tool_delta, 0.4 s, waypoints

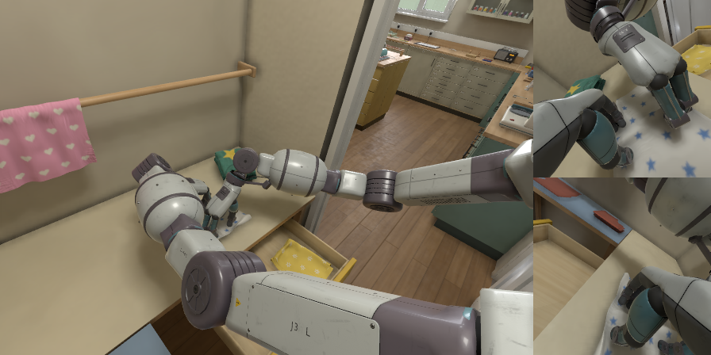R -72 705 604, 0 100 1, -69 1 -72, 47, tips 21 22 154, 29 90 155, 6 91 154. L -172 705 673, 1 100 1, -69 1 -73, 44, tips 21 -25 154, 30 -89 155, 6 -89 154. Base. Camera 1526, 7 61 79, 99 -12 0

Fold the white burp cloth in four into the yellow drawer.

R499500502499500501485t500507500i500492500m500492500 L499501502499500499486t500494500i500509500m500508500 B500500500
